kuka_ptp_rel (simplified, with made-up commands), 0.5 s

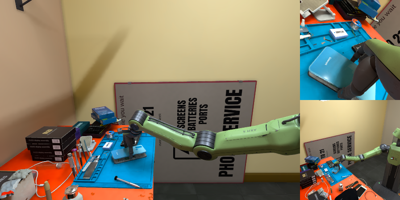R joints 48 41 57 -83 48, 583 -605 37, 4 0 -100, 29 -96 2, 49, tips 15 3 125, 15 91 125, 6 44 71, -10 40 63. Torso joints 514. Camera 561 182 491, -11 -96 -25, -99 12 -2

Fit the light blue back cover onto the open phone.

PTP_REL {A1 2.95, A2 -0.18, A3 -4.74, A4 -0.49, A5 -0.33}
GRIP(46.1)
